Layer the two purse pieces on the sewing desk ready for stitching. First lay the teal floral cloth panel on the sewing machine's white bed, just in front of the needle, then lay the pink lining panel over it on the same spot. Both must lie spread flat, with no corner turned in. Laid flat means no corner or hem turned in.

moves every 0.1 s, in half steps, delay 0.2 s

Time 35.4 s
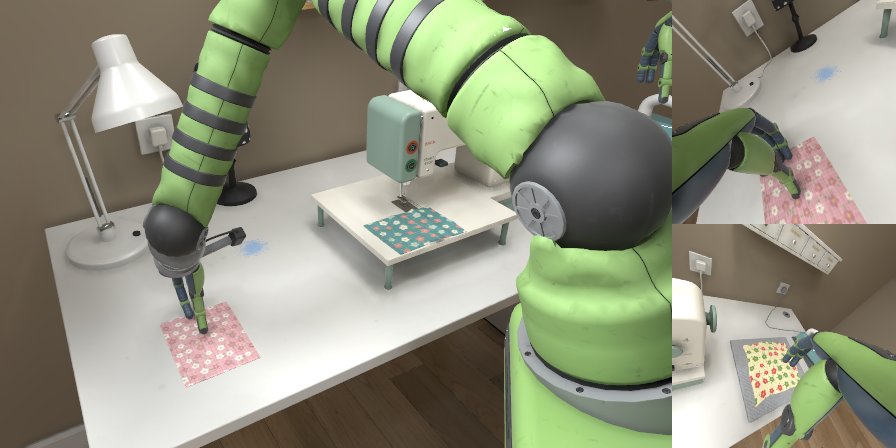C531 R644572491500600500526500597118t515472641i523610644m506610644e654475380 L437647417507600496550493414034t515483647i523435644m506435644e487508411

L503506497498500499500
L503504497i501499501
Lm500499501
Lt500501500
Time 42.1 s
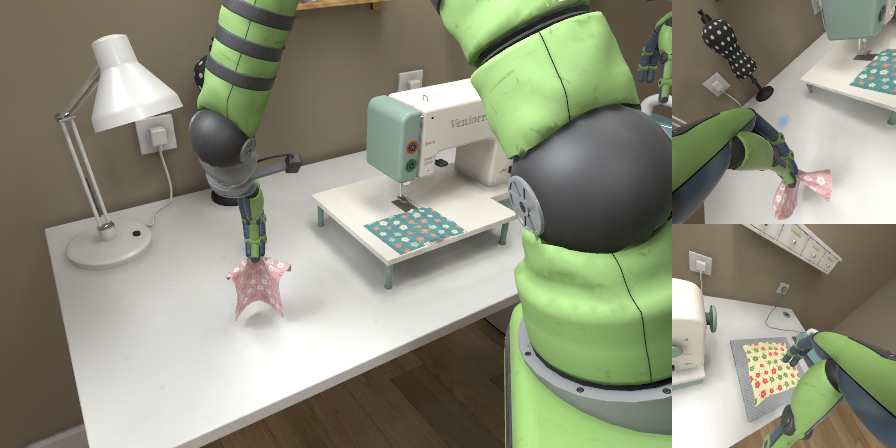C531 R644572491500600500526500597118t515472641i523610644m506610644e654475380 L465616423504600495514494401000t514470646i523460643m506458644e503475395

L568496538502554501500
L554498529500552500500
L548498527501552498500
L547500524501554498500
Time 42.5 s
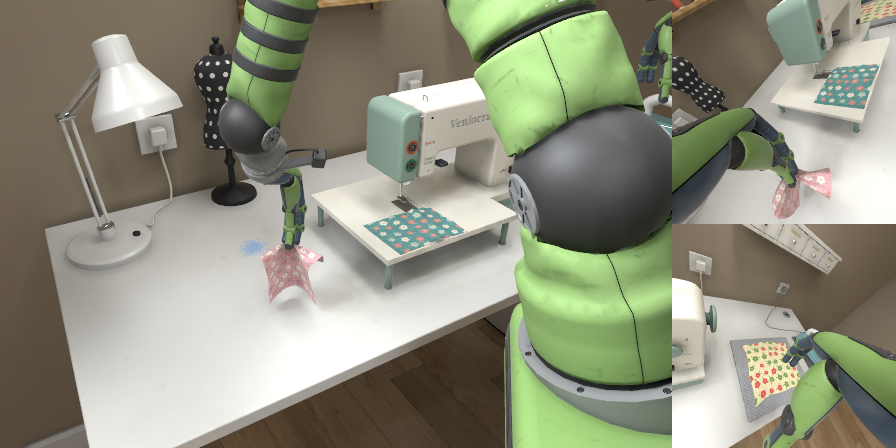C531 R644572491500600500526500597118t515472641i523610644m506610644e654475380 L478616431502600495485496401000t514470646i523460643m506458644e506473396

L547500524501554498500
L547500524500554500500
L547500524500554500500
L547500524500552500500
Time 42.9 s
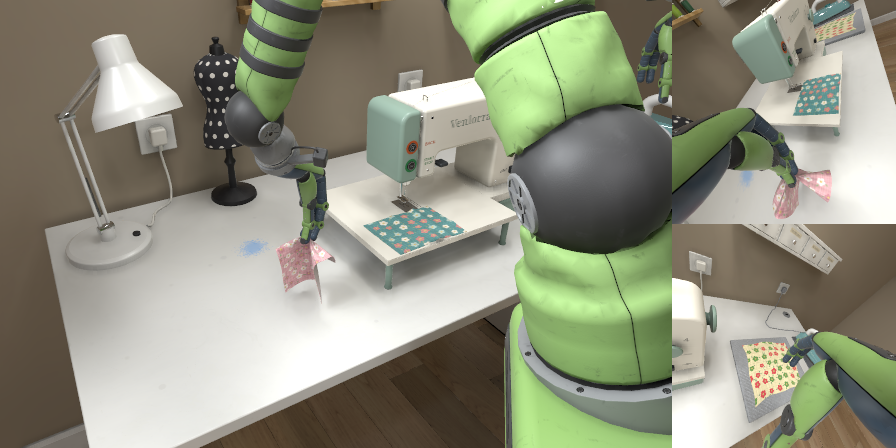C531 R644572491500600500526500597118t515472641i523610644m506610644e654475380 L485616435502600495458496409000t514469646i523460643m506458644e508475399

L545500522500552500500
L543500523500552500500
L544500521500550500500
L539500522500546500500
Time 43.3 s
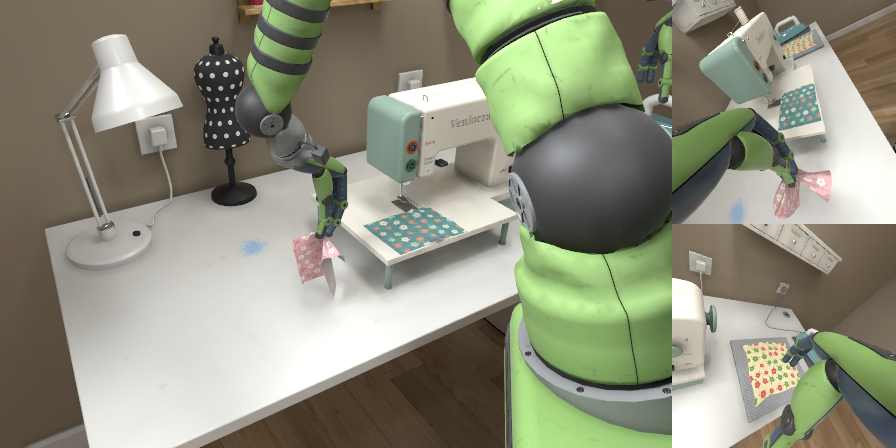C531 R644572491500600500526500597118t515472641i523610644m506610644e654475380 L491617439500600494435496424000t514469646i523460643m506458644e510476402

L536498518500542500500
L529498514500532500500
L522498510500524500500
L513498504500514500500
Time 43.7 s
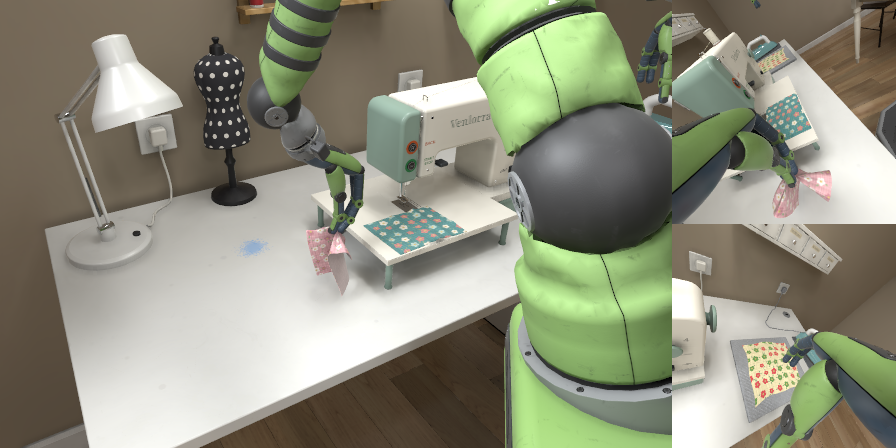C531 R644572491500600500526500597118t515472641i523610644m506610644e654475380 L497617442498600495418496443000t514469646i523460643m506458644e513478405

L508498501500508500500
hold
hold
L501498498
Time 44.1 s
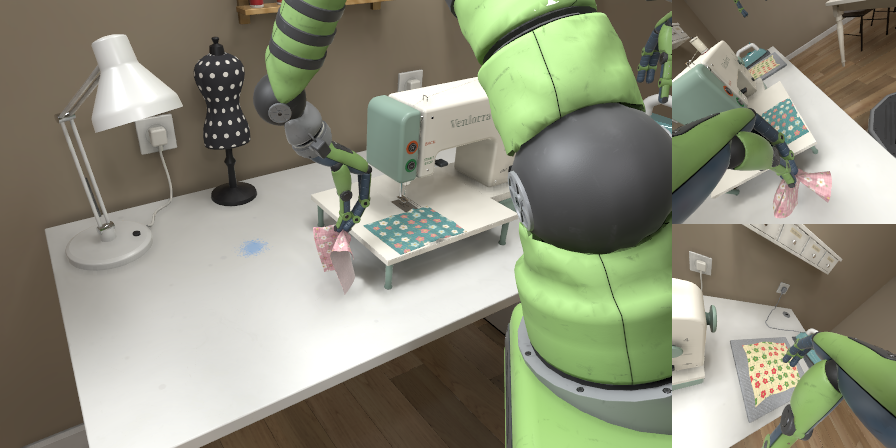C531 R644572491500600500526500597118t515472641i523610644m506610644e654475380 L499617443498600495414496449000t514469646i523460643m506458644e514479407

hold
hold
L504498499
L518498508504500493500
L535498520509500486500e499510510
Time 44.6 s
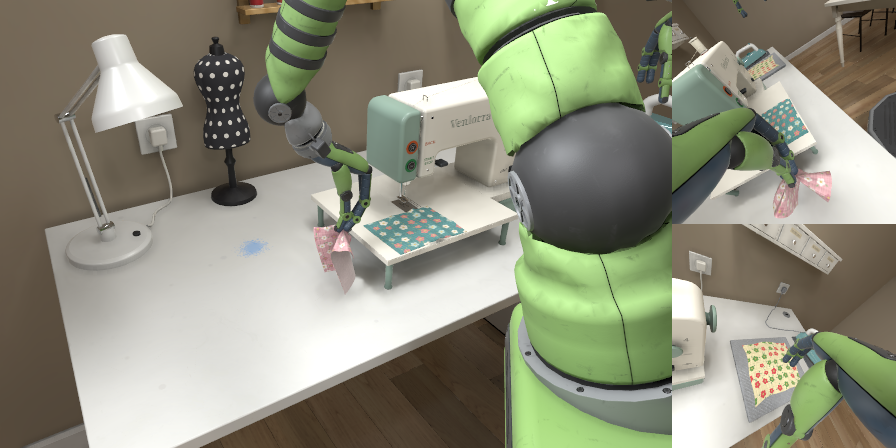C531 R644572491500600500526500597118t515472641i523610644m506610644e654475380 L499617443498600495414496450000t514469646i523460643m506458644e514479407

L553500531513500479500e496516513
L566500537517500474500e492520516
L571500539520500471500
L574500542524500468500
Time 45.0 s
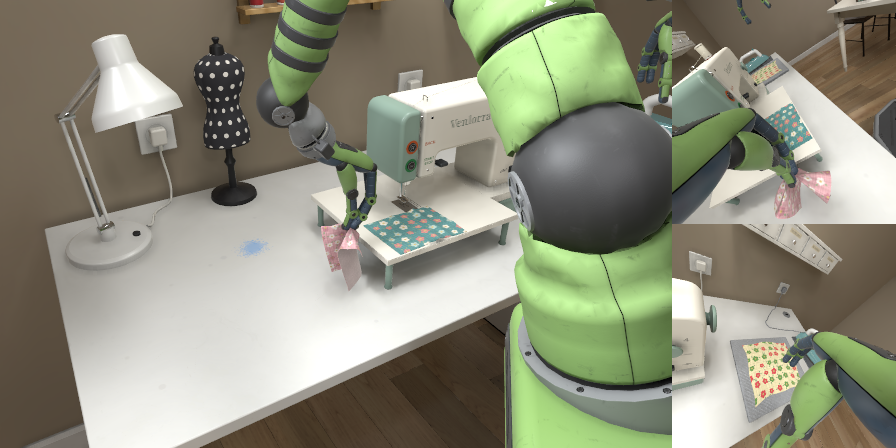C531 R644572491500600500526500597118t515472641i523610644m506610644e654475380 L503617446503600498414502450000t514469646i523460643m506458644e514480408

L573500539523498470500
L573498539522498472500
L575496540521498475500
L579496541520498479500
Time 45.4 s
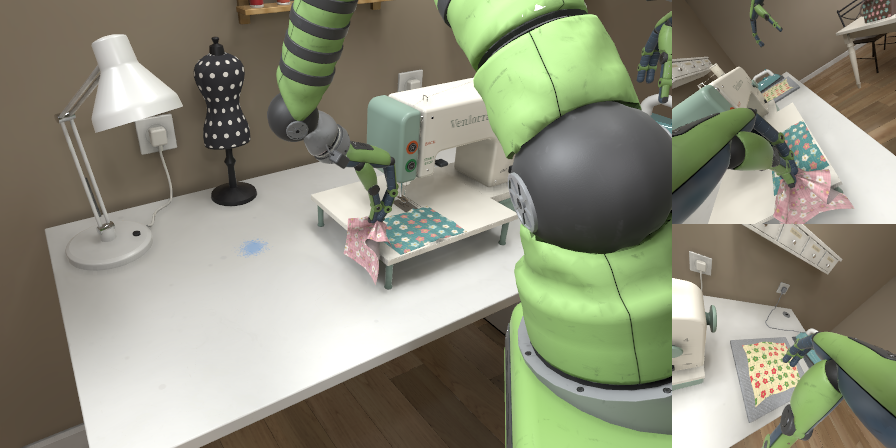C531 R644572491500600500526500597118t515472641i523610644m506610644e654475380 L515617453519598508415521451000t514469646i523460643m506458644e511484410

L580496544519498481500
L581496542517498482500
L574496538515498486500
L563496532515498488500
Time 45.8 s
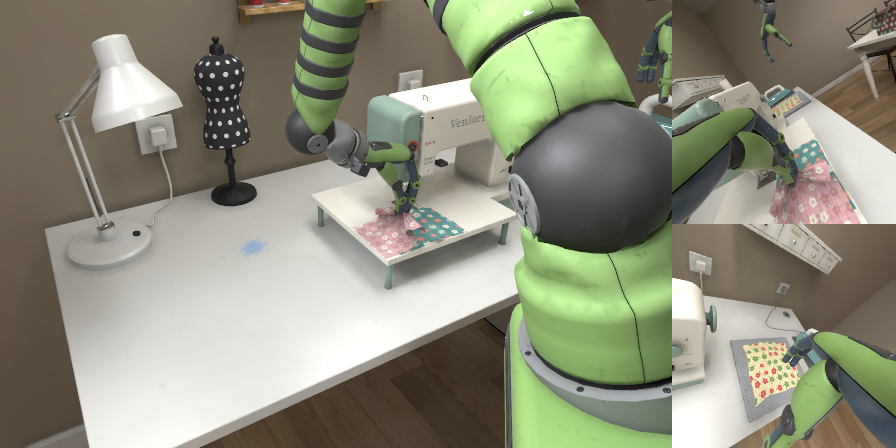C531 R644572491500600500526500597118t515472641i523610644m506610644e654475380 L528617460530594518419535453000t514469646i523460643m506458644e510487413

L544496521
hold
L511496504
hold
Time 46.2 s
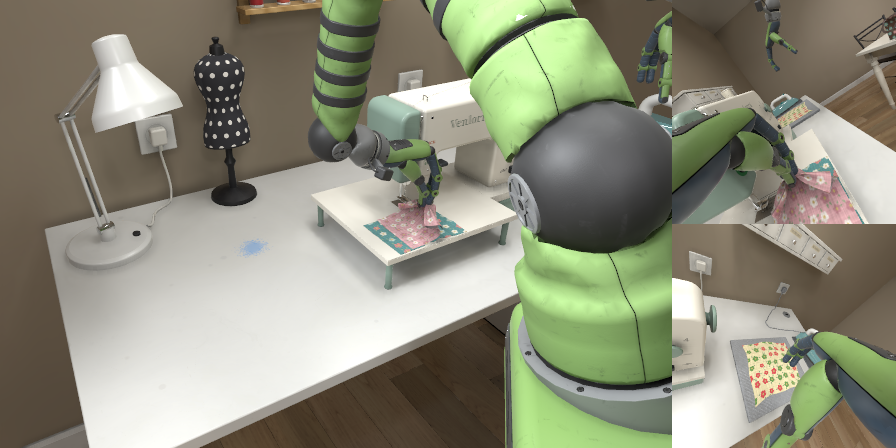C531 R644572491500600500526500597118t515472641i523610644m506610644e654475380 L538617466537590525423544455000t514469646i523460643m506458644e511490415

hold
hold
hold
L501514498
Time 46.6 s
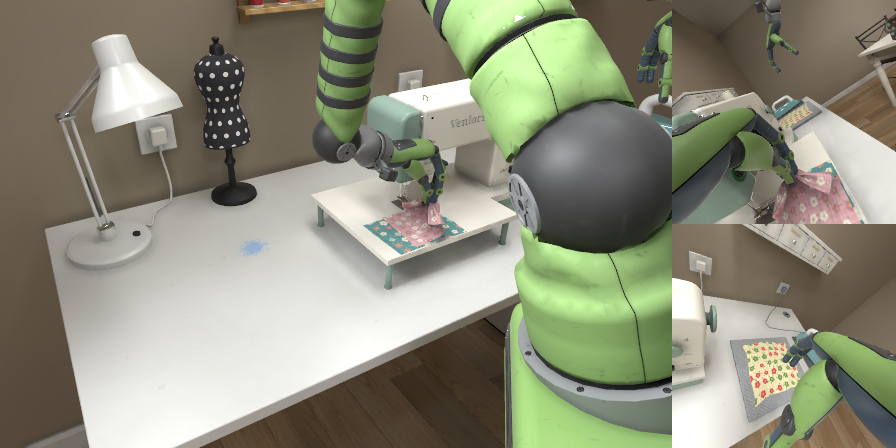C531 R644572491500600500526500597118t515472641i523610644m506610644e654475380 L539616467537589526423545455000t514469646i523460643m506458644e512490415

L499528496e504528520
L496542492499500504500
L492544491496498511500
L492536491494498519500
L496526492490498524500
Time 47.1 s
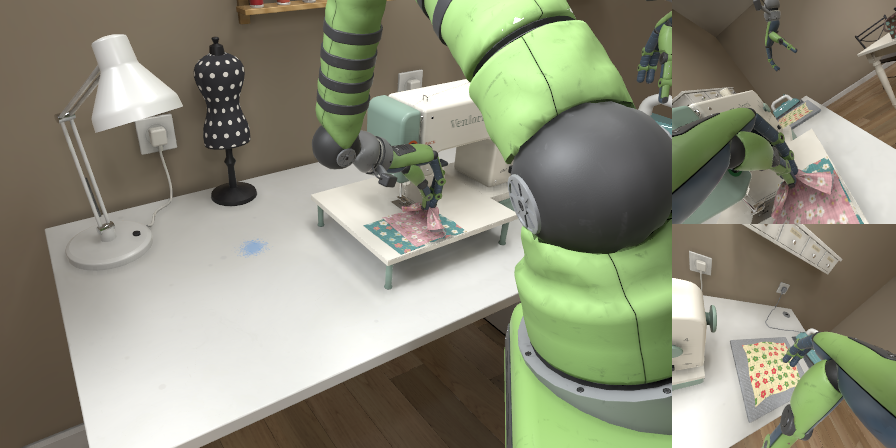C531 R644573491500600500526500597118t515472641i523610644m506610644e654475380 L539620467537589526423545455000t514469646i523460643m506458644e512493417

L500518494488498530500
L501514496484498535500
L504512499483500539500
L506510500480500540500
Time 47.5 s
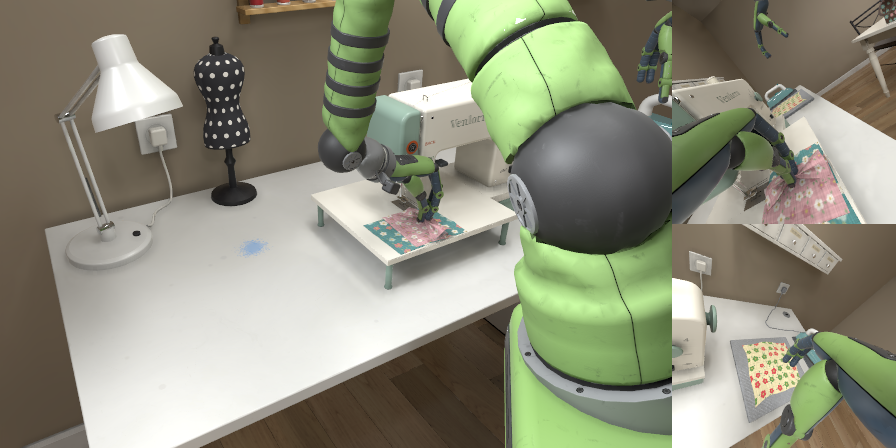C531 R644572491500600500526500597118t515472641i523610644m506610644e654475380 L538625466527594522419535453000t514469646i523460643m506458644e515493419

L506506500481500538500
L508504501482500534500
L506504502484500528500
L506506502486500523500
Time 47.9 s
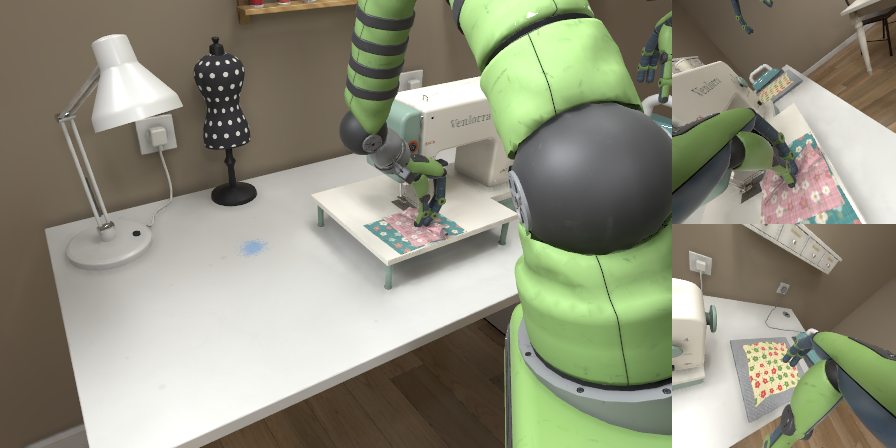C531 R644572491500600500526500597118t515472641i523610644m506610644e654475380 L537628465508599513414513450000t514469646i523460643m506458644e523488418

L504506501490500516500
L503504499
hold
hold
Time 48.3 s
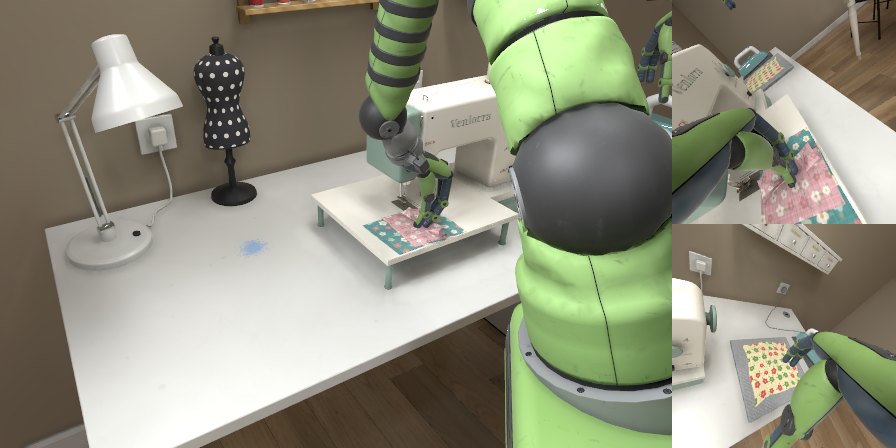C531 R644572491500600500526500597118t515472641i523610644m506610644e654475380 L537629465495600506413498450000t514469646i523460643m506458644e530485418

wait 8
L501504498
hold
hold
Lt502486499i497506497m499504498
Lt501493500i499497499m500497499
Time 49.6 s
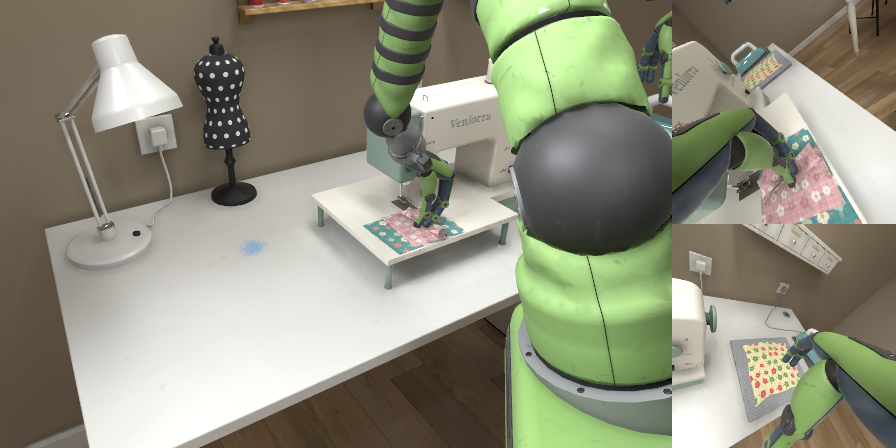C531 R644572491500600500526500597118t515472641i523610644m506610644e654475380 L537629465493600505414496450000t514469646i523460643m506458644e531485418

Lt501501500i500489500m500490500
L499502497t501504500i501486500m500488500
Li500487501m500489501
Lt501506500i500493501m500495500
Lt502505500m500499500
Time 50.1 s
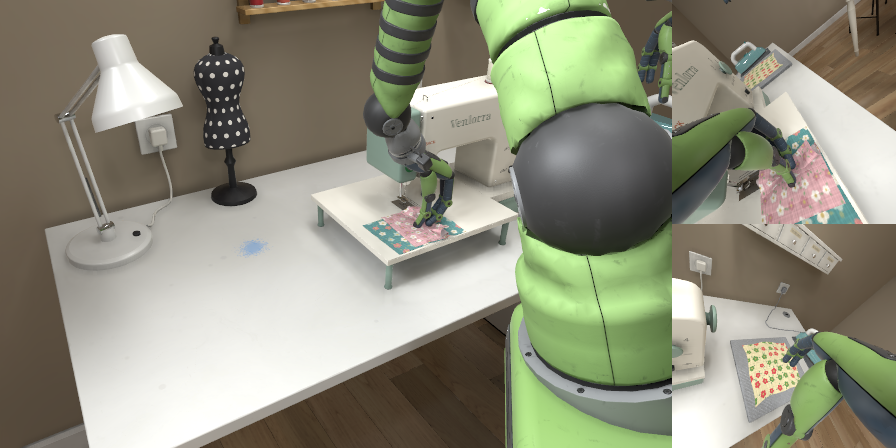C531 R644572491500600500526500597118t515472641i523610644m506610644e654475380 L537629465493600505414496450006t514469646i523449643m506447643e531485418

Lt502505500i500498501
Lt501509500i500494501m500497500
L501504496t501510500i500493501
hold
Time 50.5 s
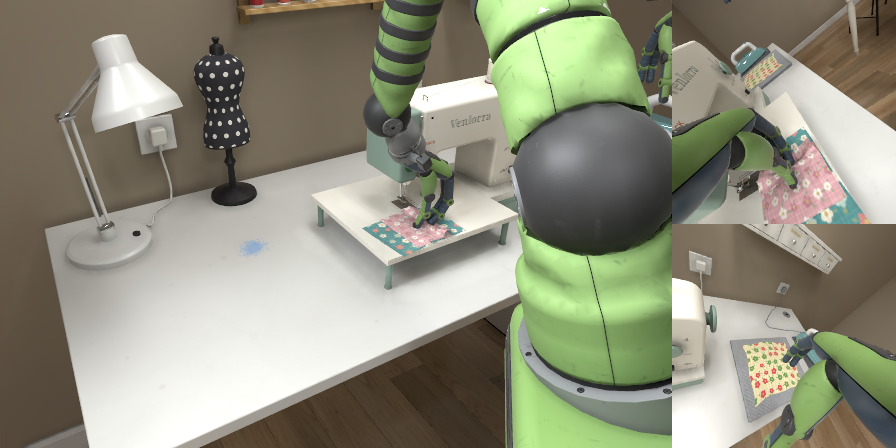C531 R644572491500600500526500597118t515472641i523610644m506610644e654475380 L537629465493600505414496450012t515472646i523445643m506445644e531485418

L501506496t500507500i501495501
Lt500509500i501493501m500496500
L499506497t499509500i501492501
Lm500497500
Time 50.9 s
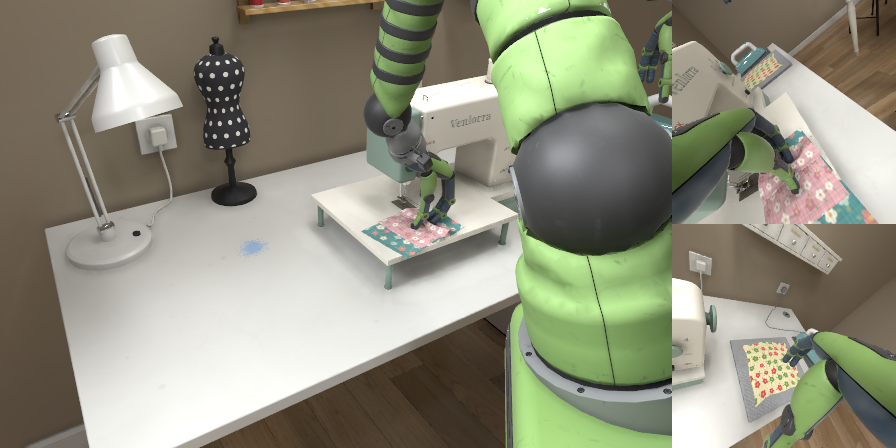C531 R644572491500600500526500597118t515472641i523610644m506610644e654475380 L538629465493600505414496450022t516478647i523440644m506441644e531485418

hold
Lt500508499i500493500m500497500
Li500492500
L499504497t500510498i500489500m500494500
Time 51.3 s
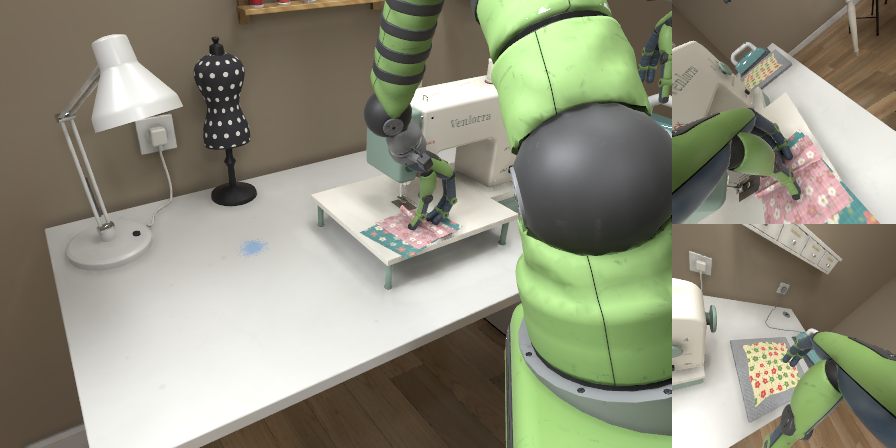C531 R644572491500600500526500597118t515472641i523610644m506610644e654475380 L538629465493600505414496450032t515484647i523436644m506438644e531485418

Li500490501
L499504496t500510499i500488501m500493500
L499504496503500499500
L501506496t500510498i500487501m500493500
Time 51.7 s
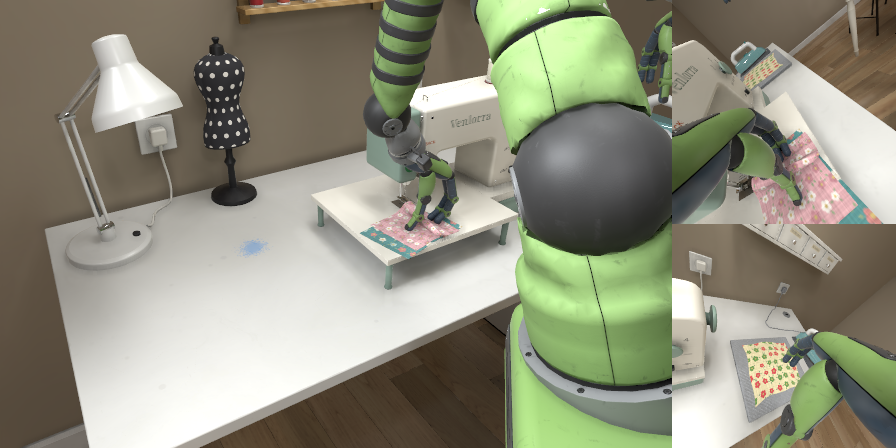C531 R644572491500600500526500597118t515472641i523610644m506610644e654475380 L537629465493600504414496450046t515491646i523429643m506432644e531485418

L501506498503500497500t500502499i501489501
Lt500499500i501494501m500501500
L501504498t500492502i500504501m500505500
Lt500487502i500510500m500507499
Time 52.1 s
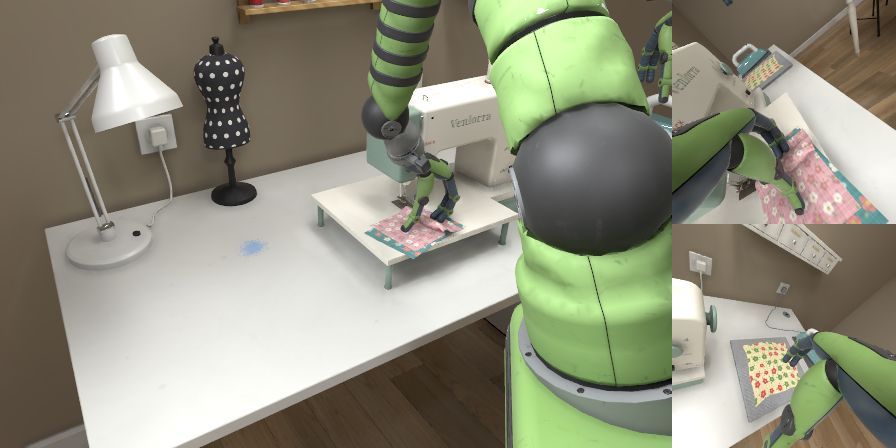C531 R644572491500600500526500597118t515472641i523610644m506610644e654475380 L537629465494600506413498450061t515499645i522420643m506424644e530486418

Lt500485502i500511499
Lt501486502i500509499m500504499
Lt501494501i500503500m500503500
Lt501502500i500498502m500502501
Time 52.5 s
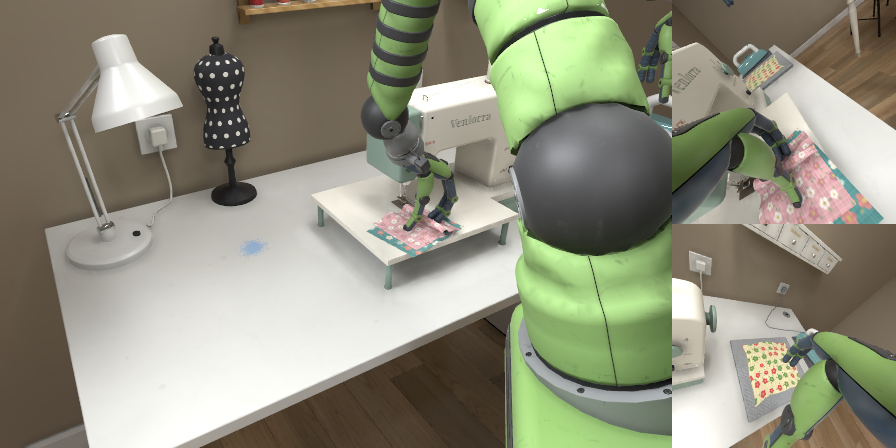C531 R644572491500600500526500597118t515472641i523610644m506610644e654475380 L537629465494600506414498450045t514491646i523430642m506431643e529486418

Lt501502500
Lt501501500m500501501
hold
hold
L501506496500500500500t501499500i501498500
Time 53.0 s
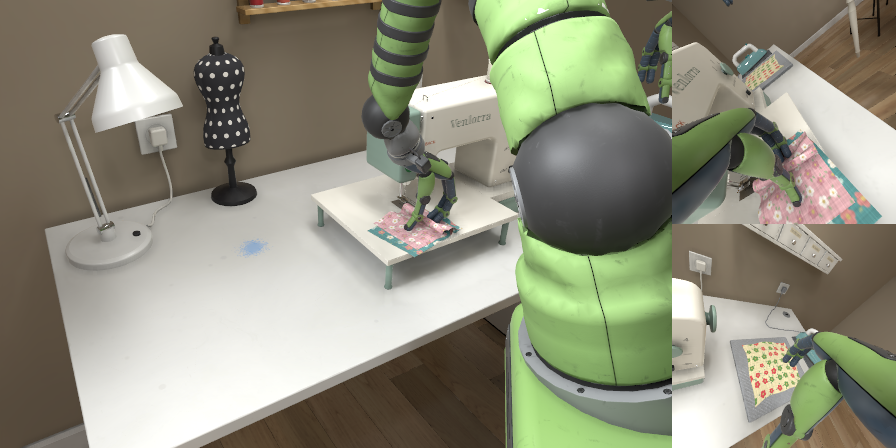C531 R644572491500600500526500597118t515472641i523610644m506610644e654475380 L537629466494600506413498450044t514491646i522431643m506434644e530485418

L501506496497500501500
hold
Li500499501
L501504498500500500500t501501500i500497501m500498500
Lt501500500m500496500
